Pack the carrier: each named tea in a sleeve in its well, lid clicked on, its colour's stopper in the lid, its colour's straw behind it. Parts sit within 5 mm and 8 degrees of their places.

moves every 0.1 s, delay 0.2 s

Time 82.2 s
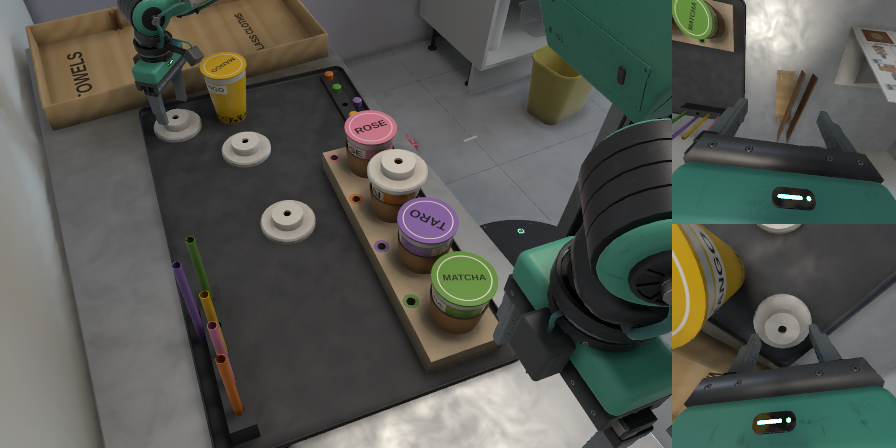C550 R418680481499600500467500405069e497608527 L538608297500600500532500405099e627579284

hold
hold
R501499500
hold
hold
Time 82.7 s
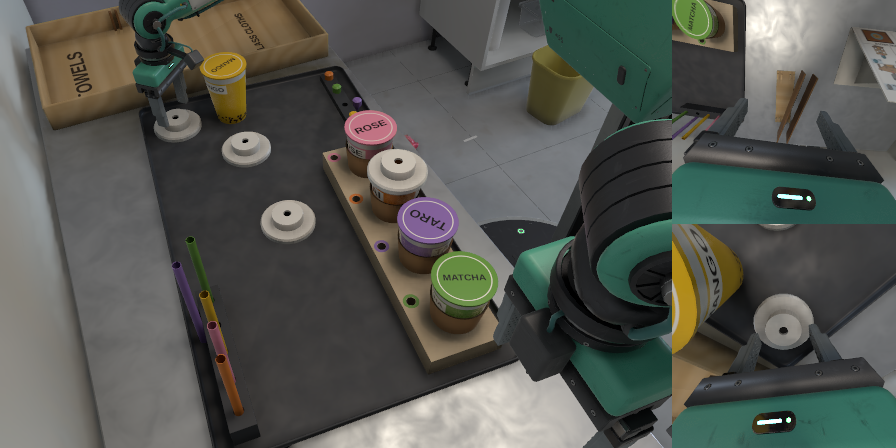C550 R418681481499600501467500406069e497608527 L539609297500600500532500405099e627579284

R501500500
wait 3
R502504501
R502509502499500500497
R502511502
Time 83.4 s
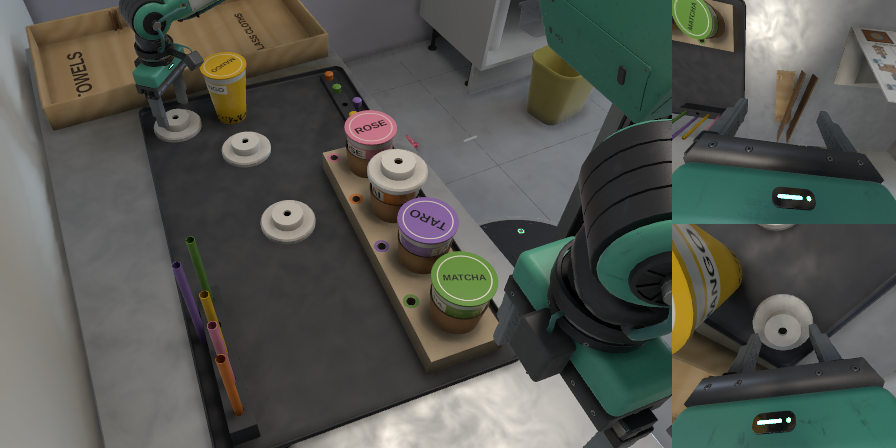C550 R418682480499600500467500406069e497609526 L538608297500600500532500405099e627579284

R501510501499500500497
R501508501
R501504501500500500497
R501501500
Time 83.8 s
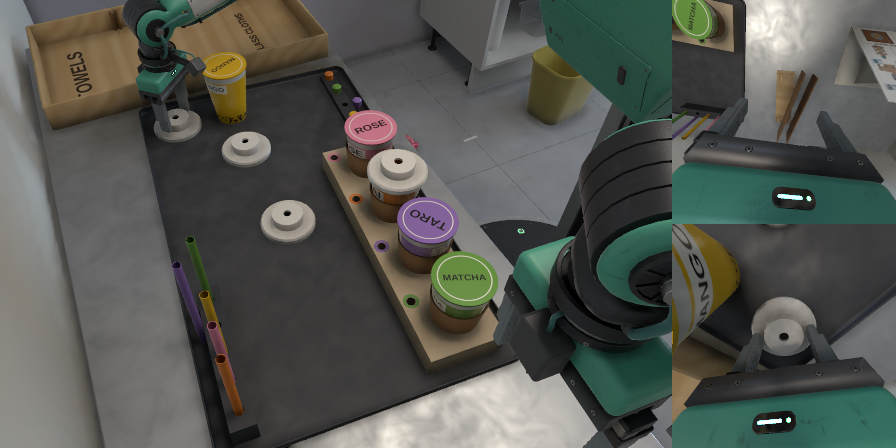C550 R418686481500600499467499406063e498611526 L538608297500600500532500405099e627579284

R501500500500500500497
hold
R501499501500500500497
hold
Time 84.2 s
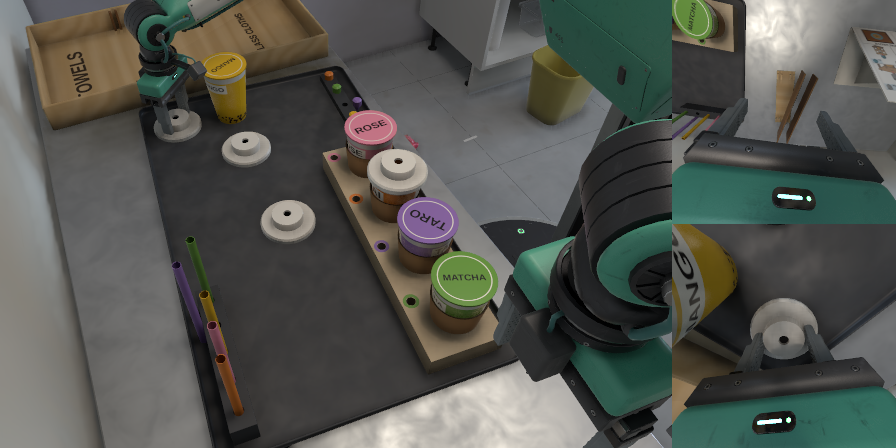C550 R418687481500600500467499406055e498611525 L538609297500600500532500405099e627579284

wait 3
R502491499500497501500
R504482495500495501500
R510473483500491500500
R517469471500488499500
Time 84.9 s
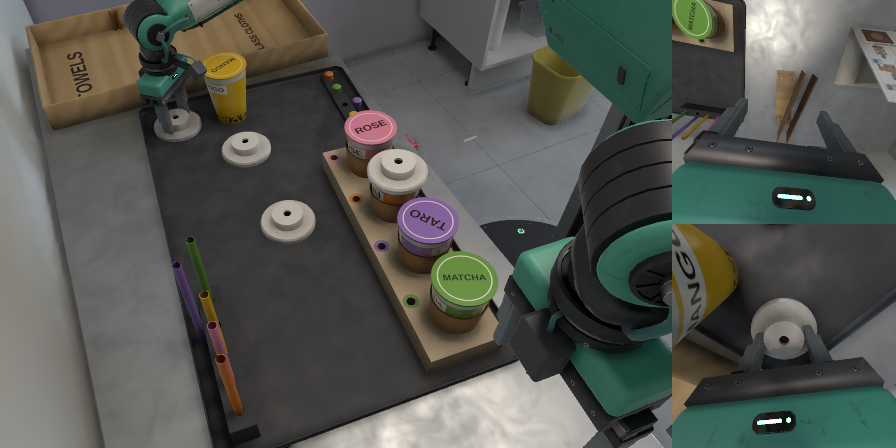C550 R418685480499600500469499405054e498610527 L538609297500600500532500405099e627579284

R523470462500488500500
R526474457500490500500
R528478456499491500500
R530481456499491500500
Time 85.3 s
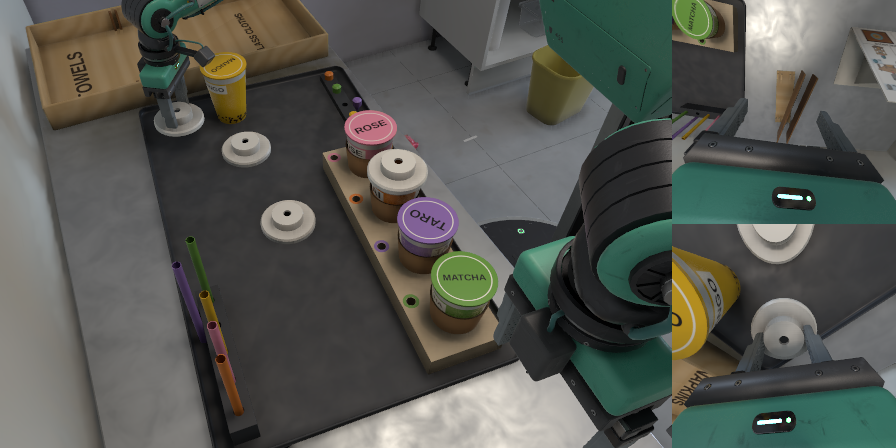C550 R426673467499600500485500401054e496605526 L539609297500600500532500405099e627579284

R531483456500492499500
R532483456500493499500
R533484456500493500500
R535486457500493500500e496492478
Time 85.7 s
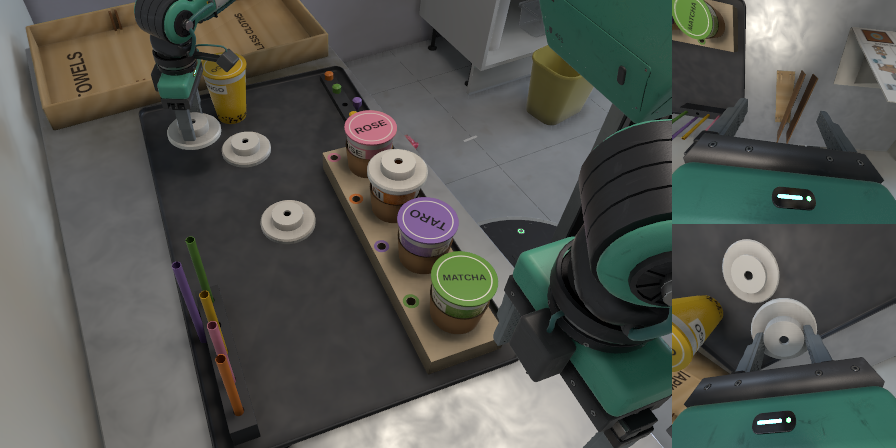C550 R438665447500600500497500400054e495602520 L539608297500600500532500405099e627579284

R536487458499493500500e496494476
R537487460499493500500
R538488460500493499500
R538488460500494499500
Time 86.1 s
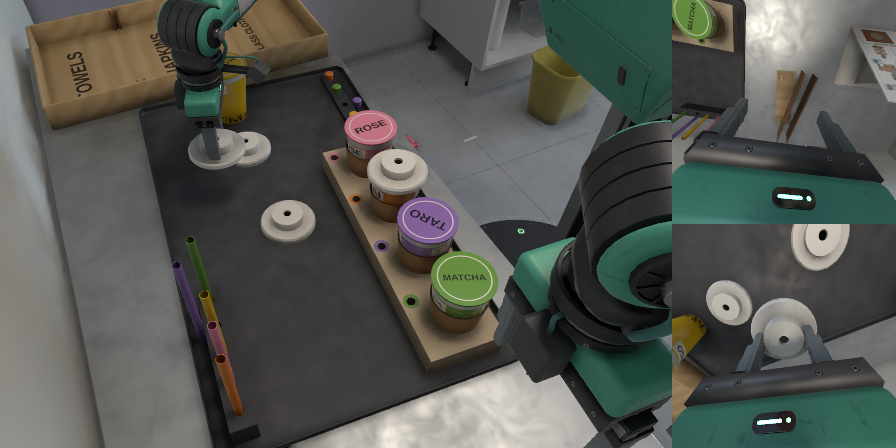C550 R452660428499600499508499400054e493600511 L539609296500600500532500405099e627579284

R539489461500494500500
R541489463499493500500
R542490464499493500500
R543491465500494500500
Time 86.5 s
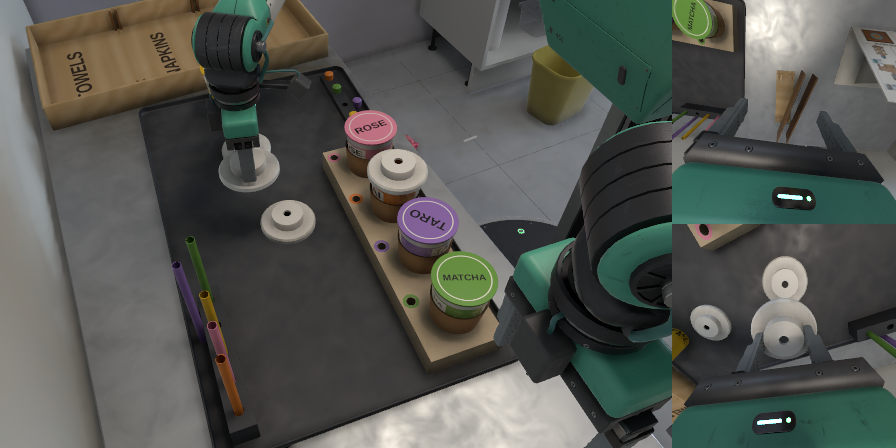C550 R468655410499600500517500401054e492598499 L539609296500600500532500405099e627579284

R544492465500494500500
R544492466500493499500
R545492468499493499500
R546492469499493500500
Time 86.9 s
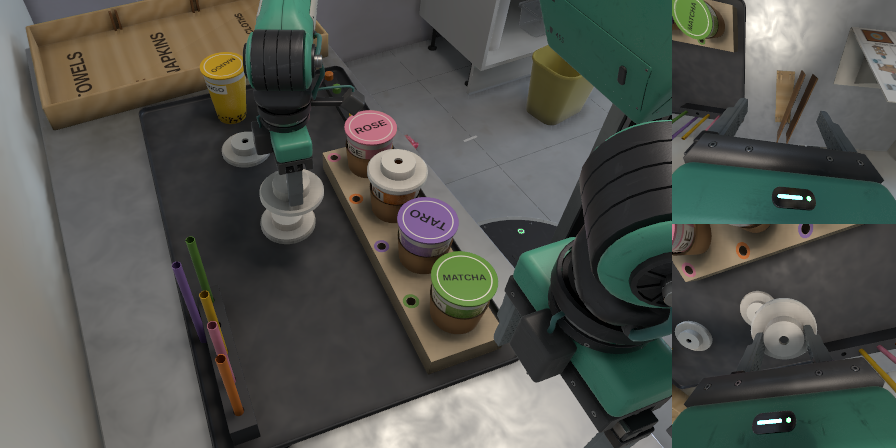C550 R486652394500600500527500404054e493597485 L539609296500600500532500405099e627579284

R547493470500493500500
R548494470500493500500
R549495471499492500500
R550495473499492500500
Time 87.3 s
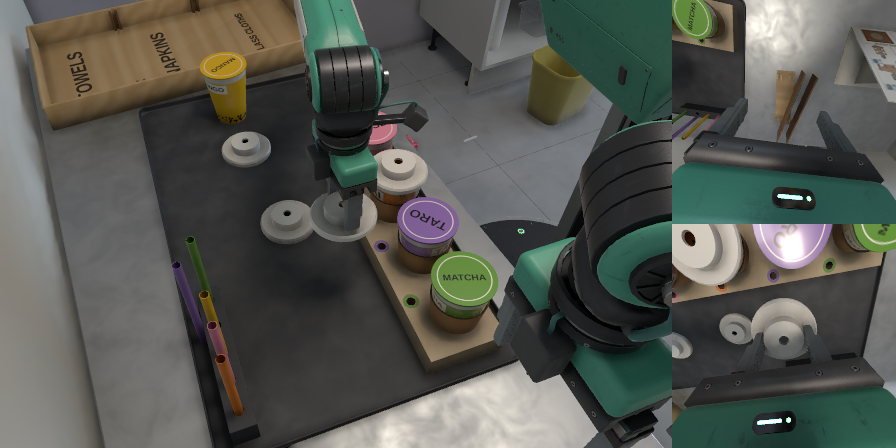C550 R506649380500600500537500407054e497597471 L539609297500600500532500405099e627579284

R550497475500491500500
R550499476500490500500
R546501478500489500500
R539504482499488499500
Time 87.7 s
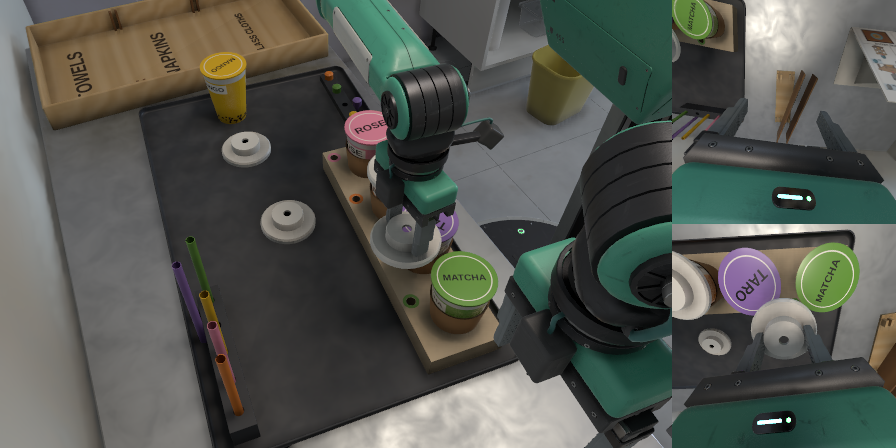C550 R527648368500600500548500412054e503596455 L539609296500600500532500405099e627579284

R526505490499489499500
R513506496500492500500
R505505499500496500500
R502503500499498500500
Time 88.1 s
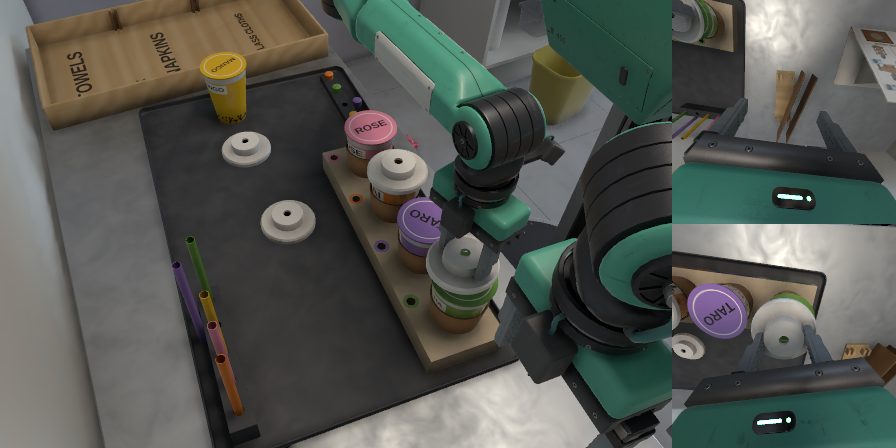C550 R541650360500600499562499422054e508597447 L539609296500600500532500405099e627579284

R501501501
hold
hold
R500499501500500500496
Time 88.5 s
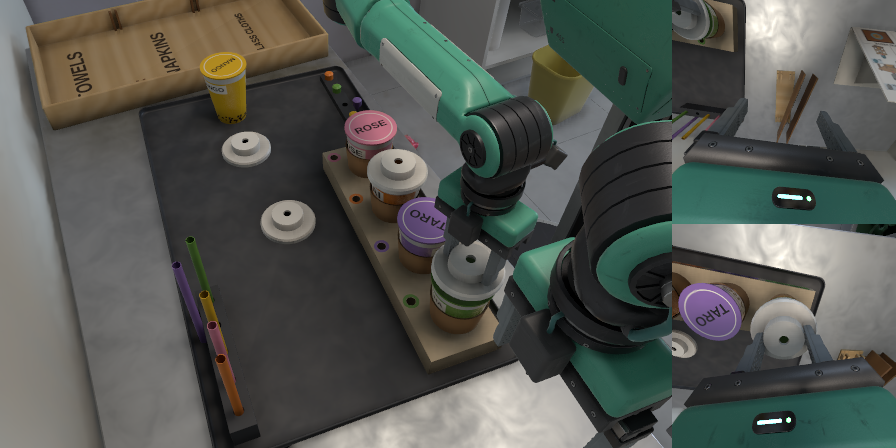C550 R541652360500600499564499423055e508598447 L539609296500600500532500405099e627579284

R500499501500500500509
R500502501501500500500
R500505501
R500507501501500500509
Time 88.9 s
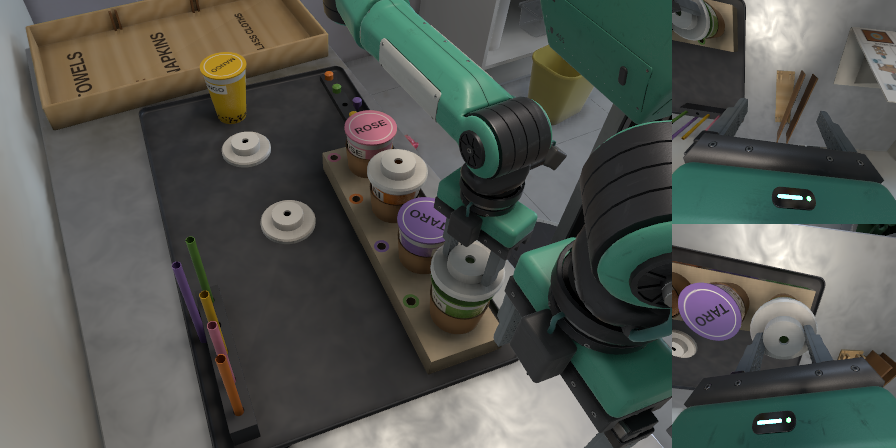C550 R541652360500600500564499423055e508598447 L539609296500600500532500405099e627579284

R500508502
R500509502500500501509
R500509501
R501508501
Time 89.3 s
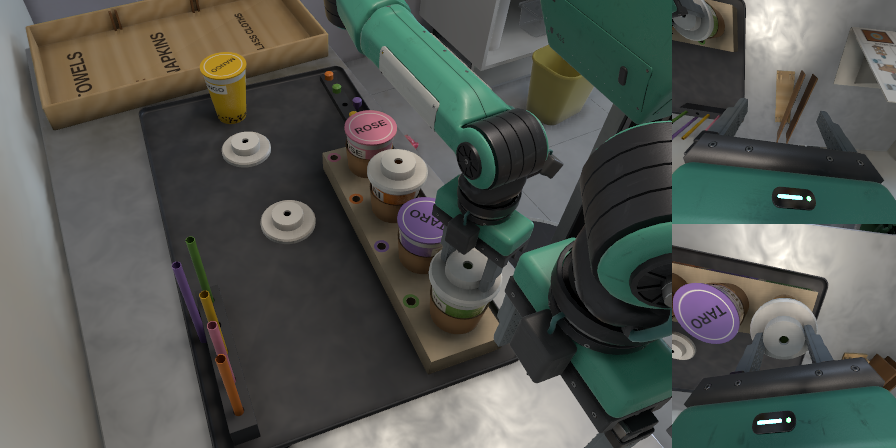C550 R541656360500600500564500423055e509600447 L539609296500600500532500405099e627579284

R501507501500500500509
R501508501
R500509501
R500510502
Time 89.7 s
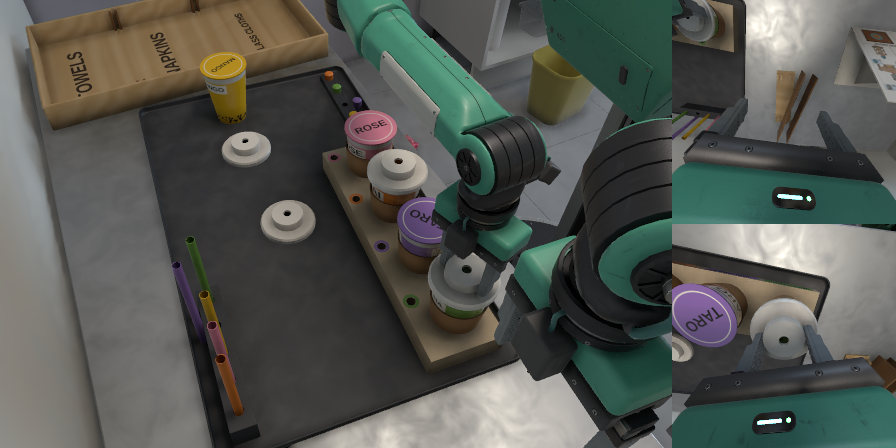C550 R541657360500600500564500423055e509600447 L539608297500600500532500405099e627578284

hold
hold
R500503501
R500498501
R500497502
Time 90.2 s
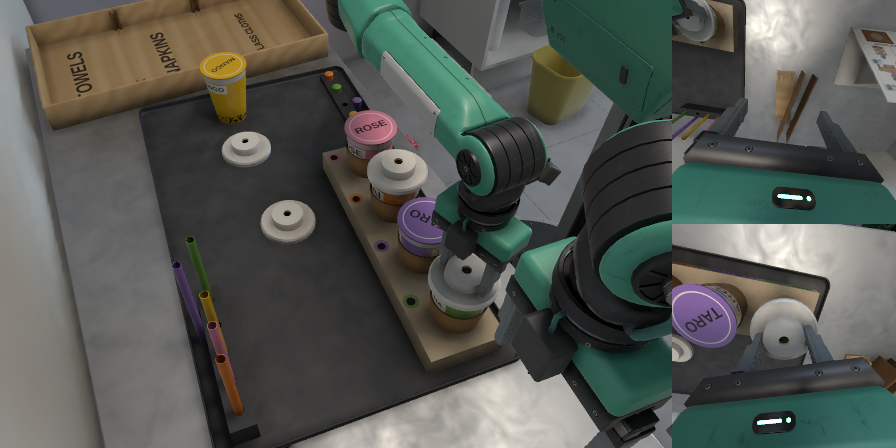C550 R541658360500600500564500423055e509600447 L539609297500600500532500405099e627579284

hold
R501497502
hold
hold
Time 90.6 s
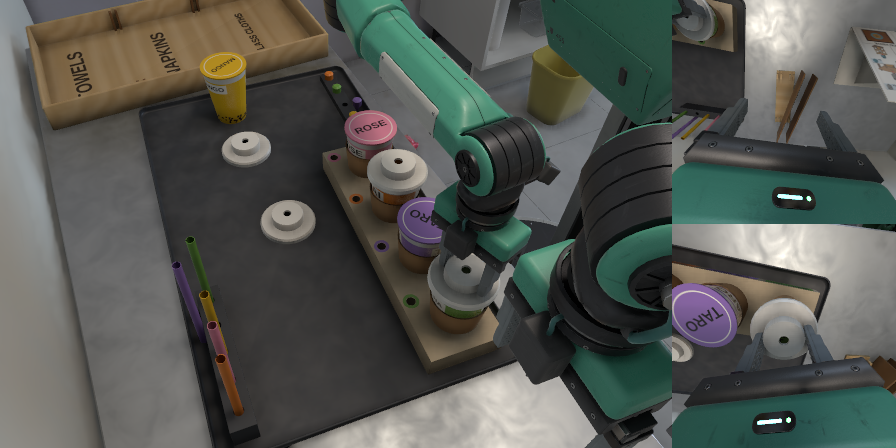C550 R541658360500600501564501423055e509600447 L539609296500600500532500405099e627579284

R501499501
hold
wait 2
R501499501500500500514
hold
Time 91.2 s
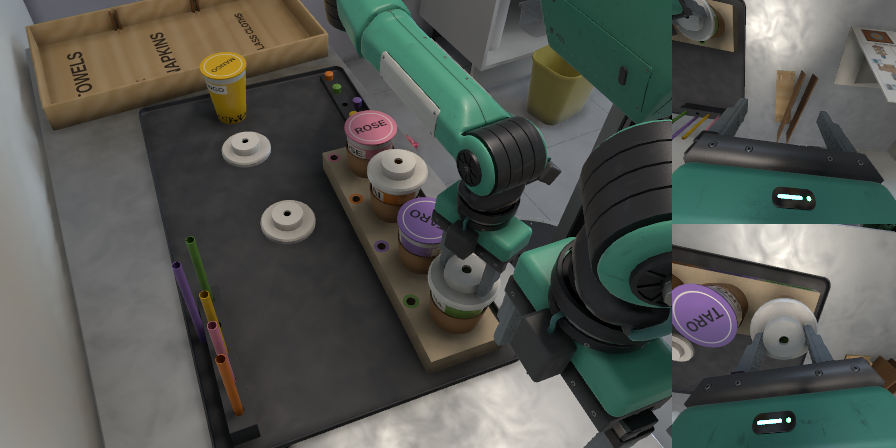C550 R541658360500600501564501423055e509600447 L539609297500600500532500405099e627579284

R500499502
R499493502
R498485503
R490479510500501500500
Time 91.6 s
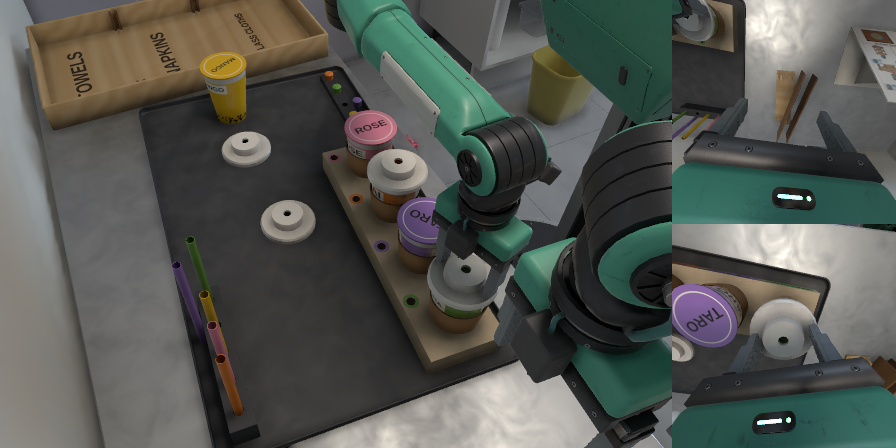C550 R541657360500600501564501423069e509600447 L539609296500600500532500405099e627579284

R479478519
R467485527499501500500
R461495532
R459504535500501500500
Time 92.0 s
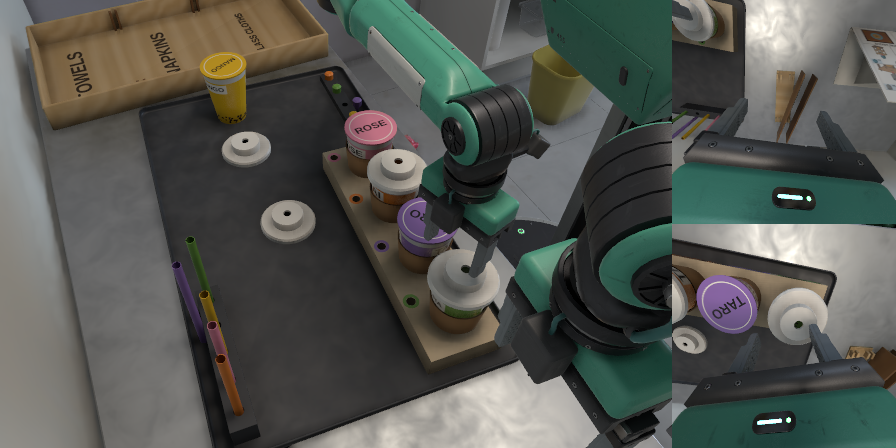C550 R533649367499600500563500423069e503595455 L539609296500600500532500405099e627579284

R459509535
R460513534500501500500
R460516533
R461518534500501500500
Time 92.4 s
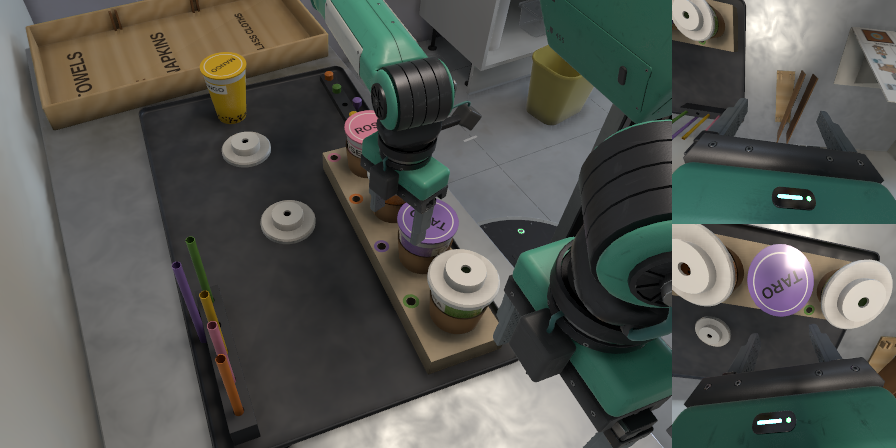C550 R515652381500600500562500422069e496597473 L539609296500600500532500405099e627579284

R461519533
R462521532500501500500
R462522532
R463524531500501501500
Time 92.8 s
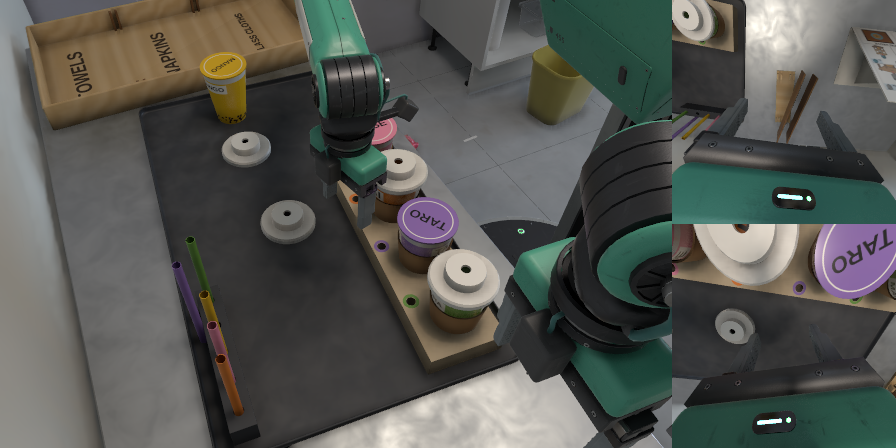C550 R498661396500600500561500421069e493600488 L539609297500600500532500405099e627579284

R464526531
R468527528500501500500
R473525523500501500500
R481521516
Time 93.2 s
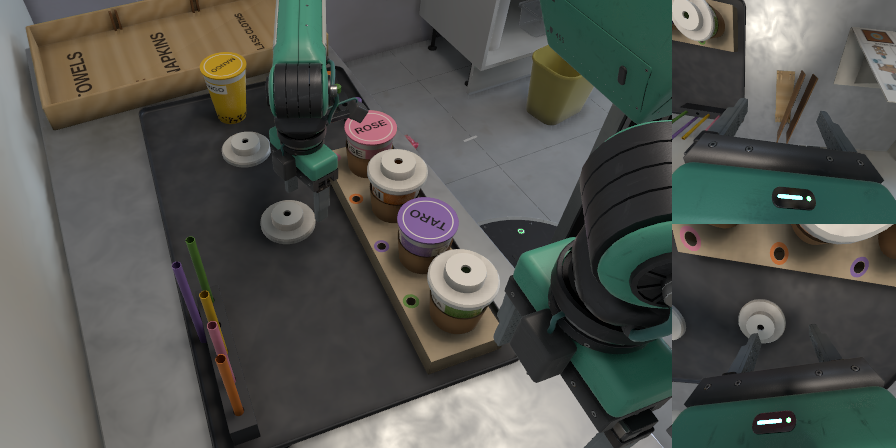C550 R483672408500600500560500420069e493605500 L539609297500600500532500405099e627579284

R489517510500501501500
R495512506
R499507503
R500503501
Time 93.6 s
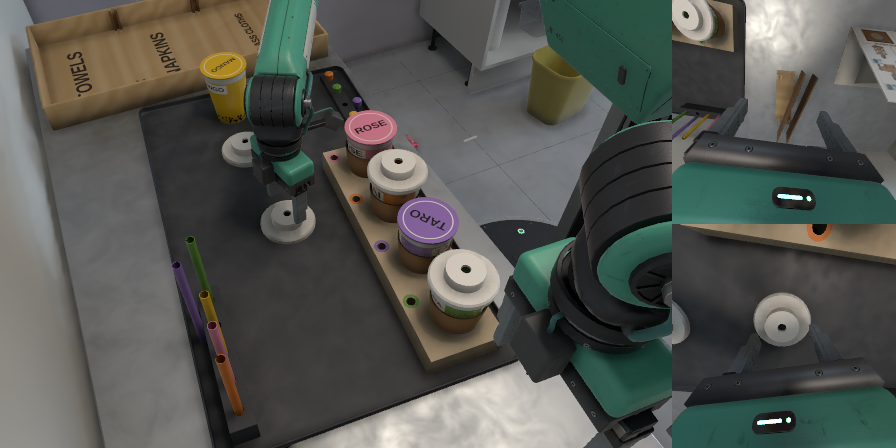C550 R477680413499600500559500420069e494608503 L539609296500600500532500405099e627579284

hold
hold
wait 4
R500498502
hold
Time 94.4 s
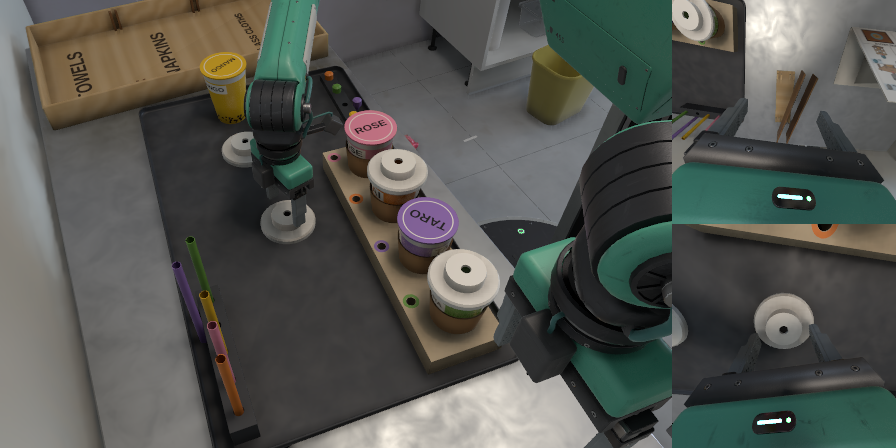C550 R477681413499600500559500420069e494609503 L539609296500600500532500405099e627579284

hold
R501500501
hold
R501504501
R502509501500500499497
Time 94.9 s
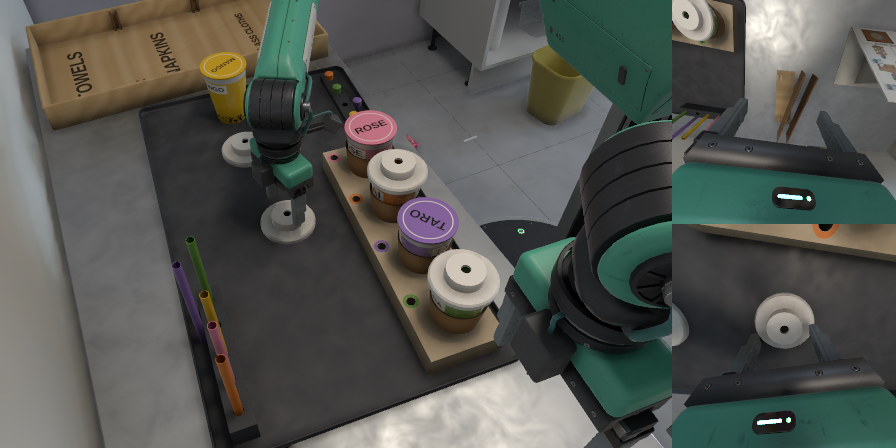C550 R477681414499600500559500420069e494609504 L539609296500600500532500405099e627579284

R502512501
R501512501
R501510501
R501506501
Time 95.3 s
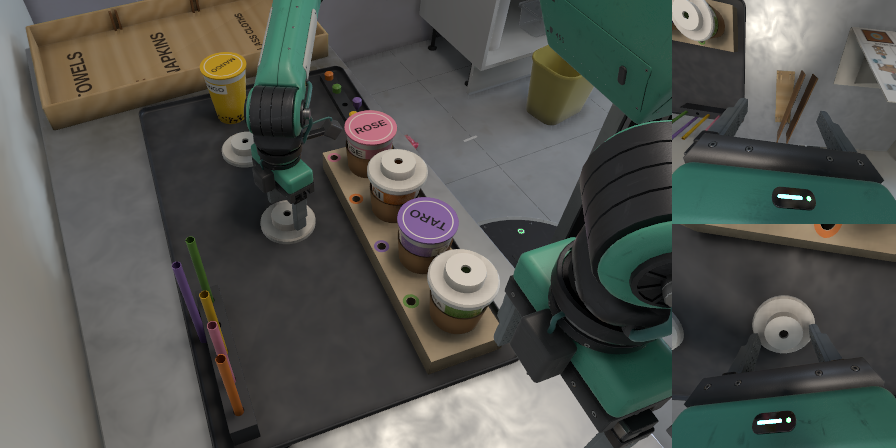C550 R477685413500600500559500420069e495611503 L539609296500600500532500405099e627579284

R500502501499500501497
hold
R500499502500500500497
hold
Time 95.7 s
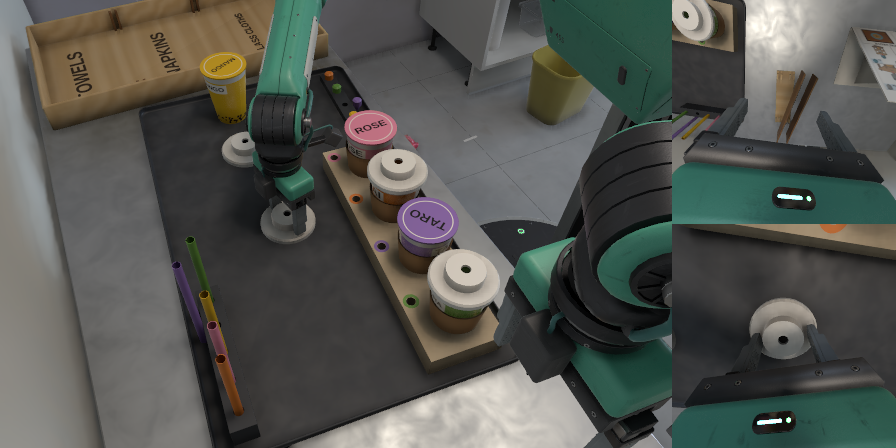C550 R477688413499600499559500420063e495612503 L539609296500600500532500405099e627579284

R501499501500500500497
hold
R501499501500500500497
R500499501
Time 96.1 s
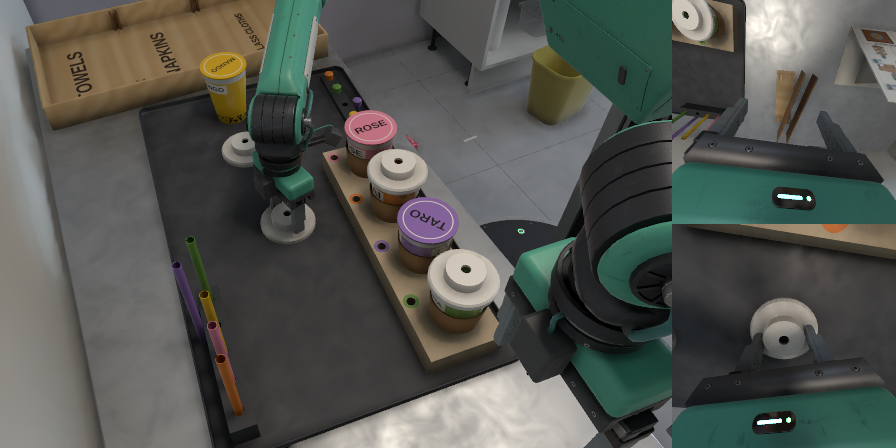C550 R477688414500600500559500420057e495612503 L539609296500600500532500405099e627579284

hold
hold
hold
R501491501
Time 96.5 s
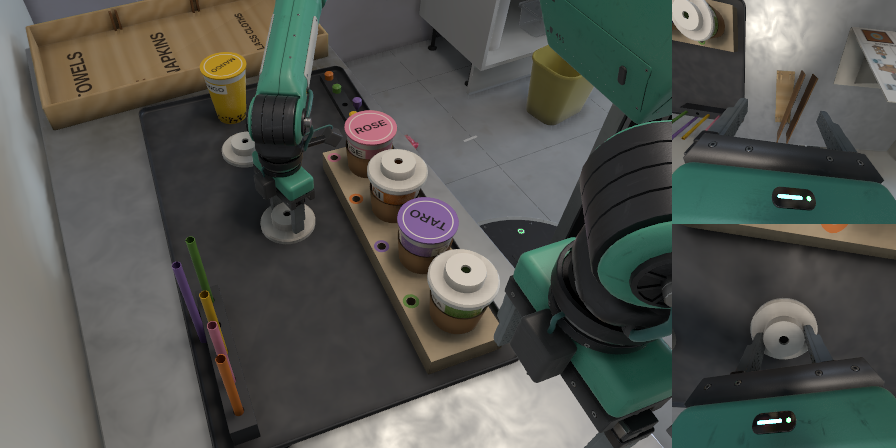C550 R477688414500600500559500420055e495612503 L539609296500600500532500405099e627579284

R502482500
R505468496
R510458490
R515454484
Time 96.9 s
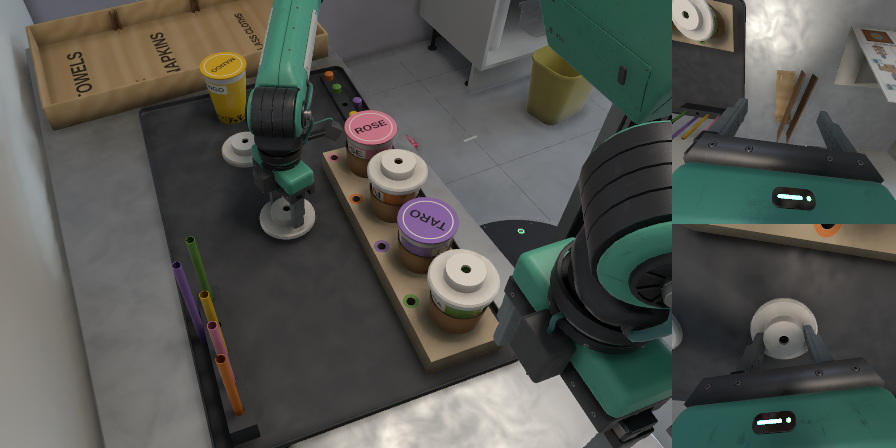C550 R478681413500600500559500420055e494609503 L538609297500600500532500405099e627579284

R522457479
R527461476
R532466474500499500500
R536470475500499500497
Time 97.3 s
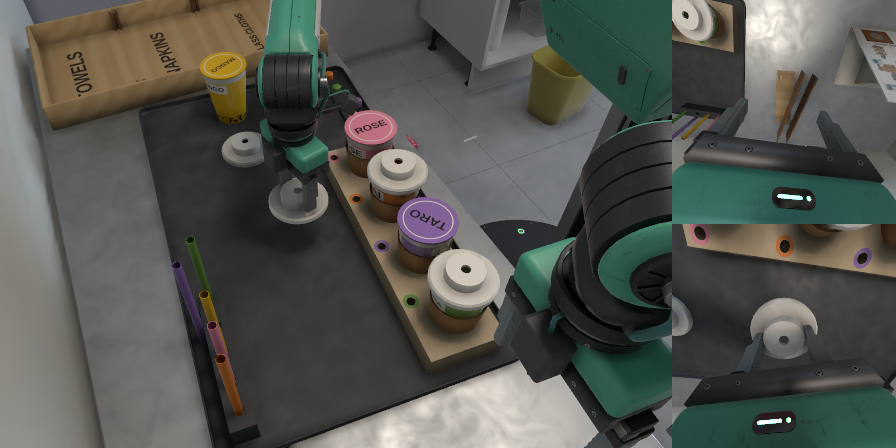C550 R485664405500600500559500420054e493602499 L539609296500600500532500405099e627579284

R540474476500499500509
R543478479
R547482482
R550486486
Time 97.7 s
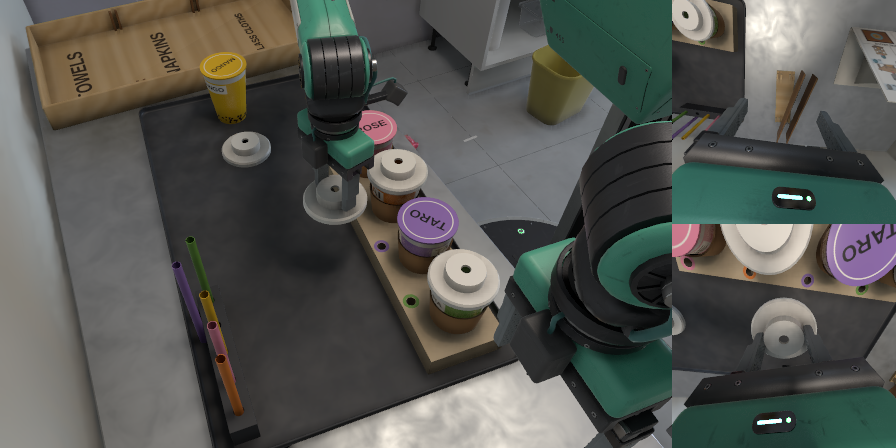C550 R503651393499600500561500420054e493595485 L539609296500600500532500405099e627579284

R551491489
R547497494500499499500
R540502497
R528507500499499500500
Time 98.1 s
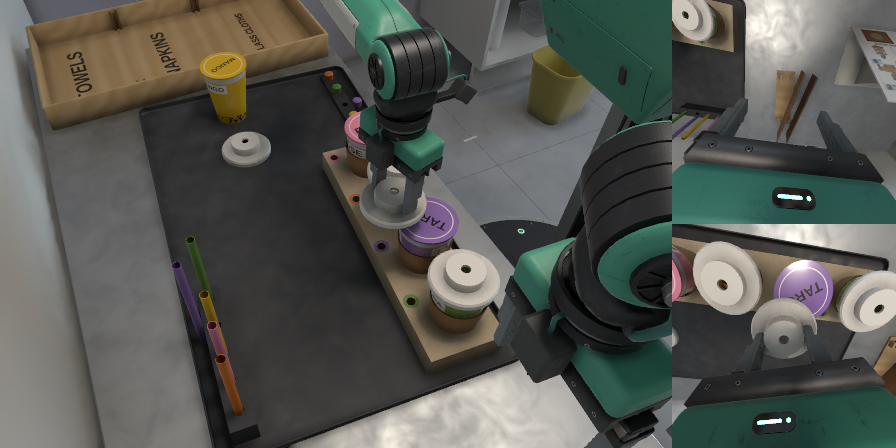C550 R524648387500600500561500421054e495594475 L539609296500600500532500405099e627579284

R517510501
R508509501
R503506501
hold
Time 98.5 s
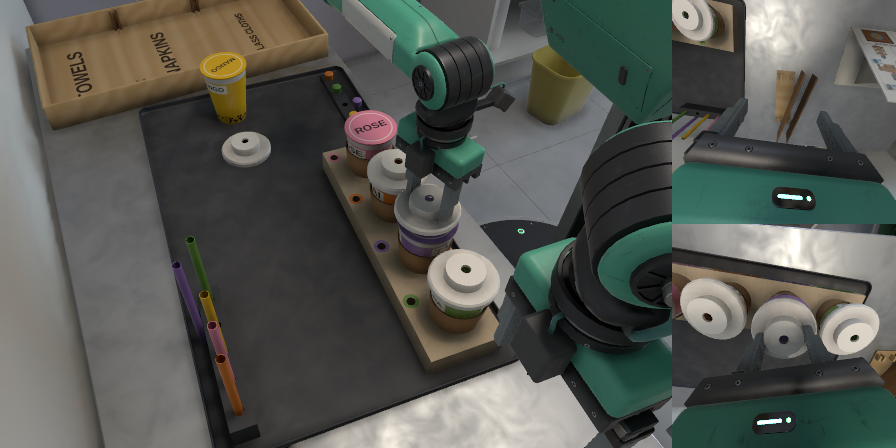C550 R532651386499600499562500421054e496597472 L539609297500600500532500405099e627579284

hold
hold
R501503502501500500500
R501507502
R501509501
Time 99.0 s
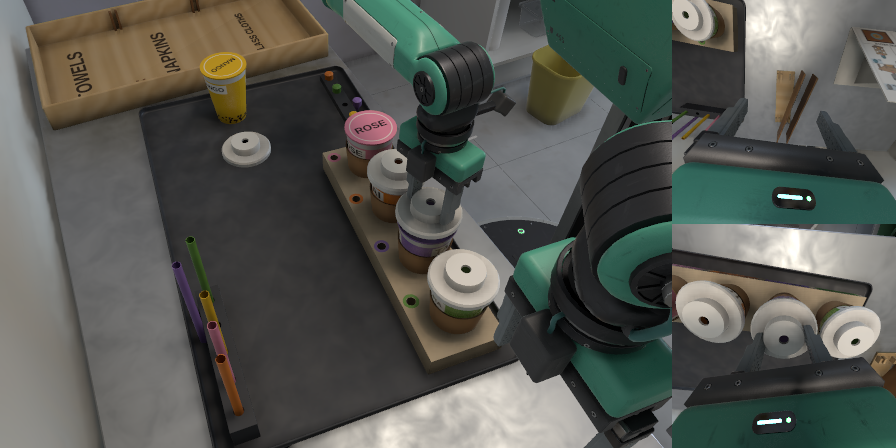C550 R532652386500600499562500421054e497597472 L539609296500600500532500405099e627579284

R500509501500500500496
R500510501500500500509
R501510501
R501509502500500500509
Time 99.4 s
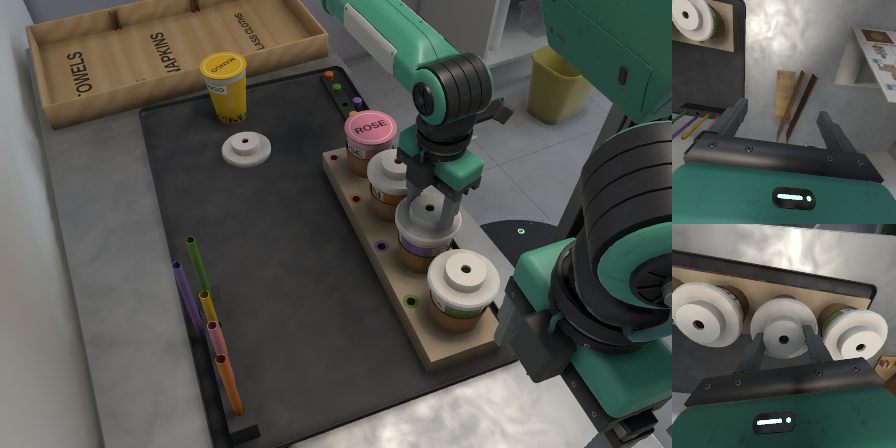C550 R532656386500600501562501421055e497599472 L539609296500600500532500405099e627579284

R501509502
hold
hold
hold
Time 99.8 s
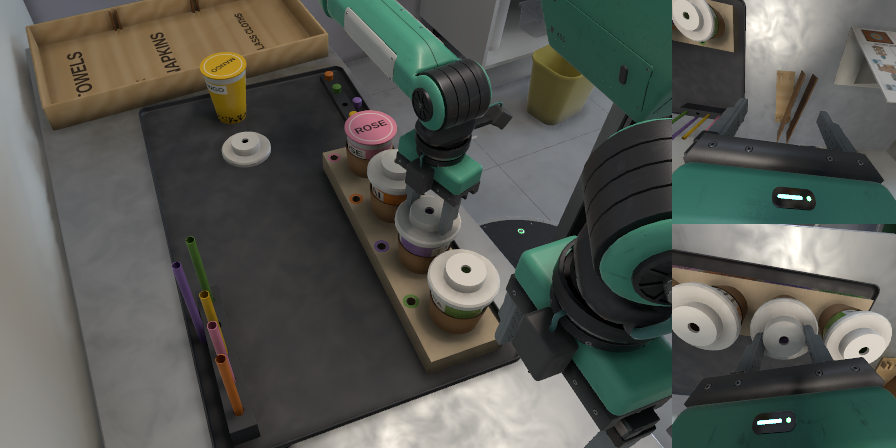C550 R532658386499600500562500421055e497600472 L539608297500600500532500405099e627579284

hold
R500503502
R500498502
hold
R501498502
hold
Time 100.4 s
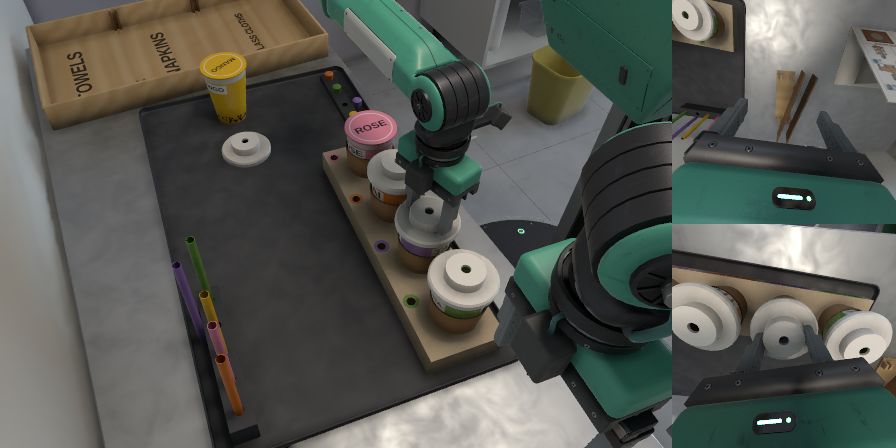C550 R532658386500600500562500421055e497600472 L538609296500600500532500405099e627579284

hold
R500498501500500500514
hold
hold
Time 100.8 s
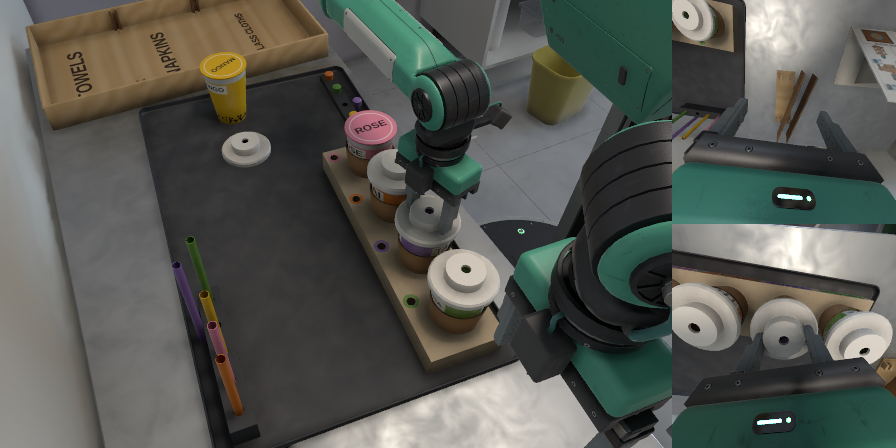C550 R532658386500600500562500421055e497600472 L539608296500600500532500405099e627579284

hold
R501498501
R500492502
R497484505500501500500
R487479513500503500500
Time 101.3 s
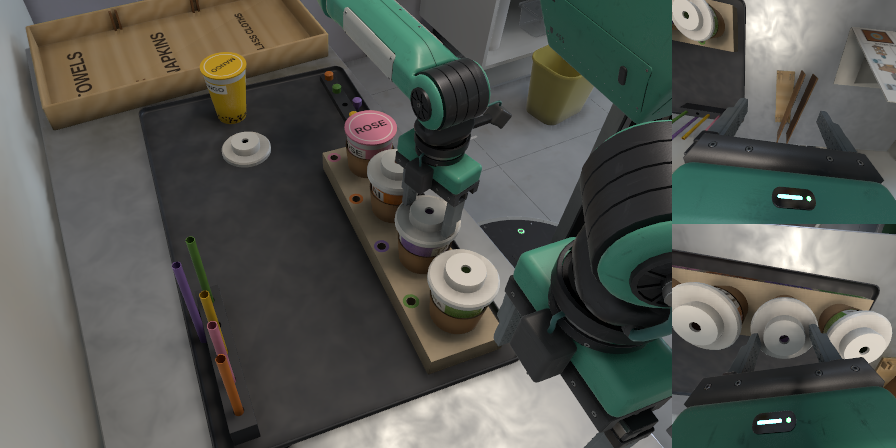C550 R532657386500600501562500421069e497599472 L539609296500600500532500405099e627579284

R477479523499504501500
R468486532499504500500
R463494537500503500500
R461500538500503500500
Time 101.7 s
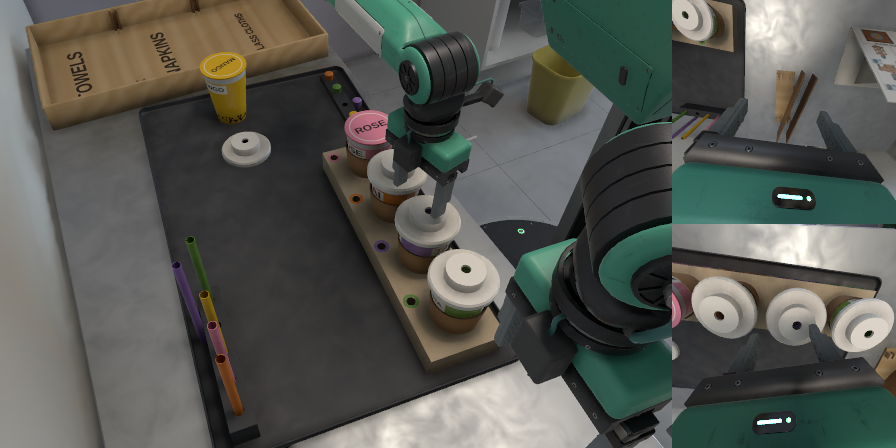C550 R525649393499600500558500419069e494595483 L539609296500600500532500405099e627579284

R461505537500503500500
R462508537
R462510537501502500500
R462512537501503501500
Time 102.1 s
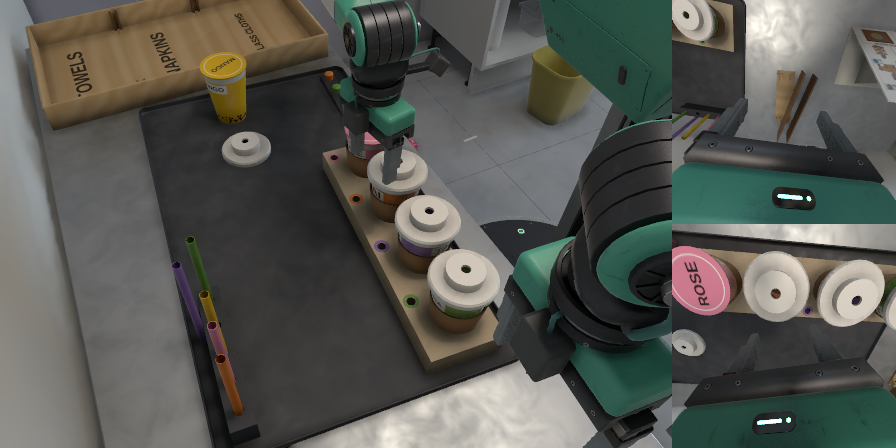C550 R508650409500600499555500416069e492595503 L539609297500600500532500405099e627579284

R462513537
R463514537500502500500
R463515536500502500500
R463516536500502500500
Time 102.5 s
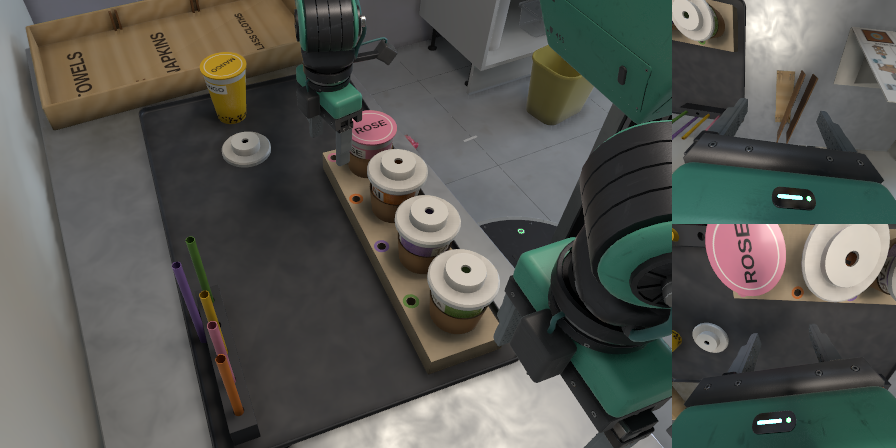C550 R492655425500600500552500415069e494597520 L539609296500600500532500405099e627579284

R463517536500503501500
R464518535500503501500
R464520535500502500500
R465522535500502500500
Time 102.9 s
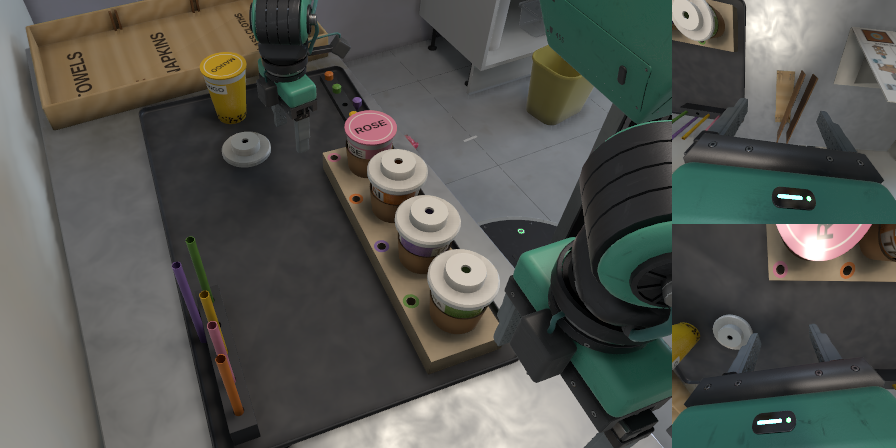C550 R476662440499600500549500413069e497599532 L539609297500600500532500405099e627579284

R466522534500503501500
R470522529500503501500
R475521524500503500500
R483518517500503500500
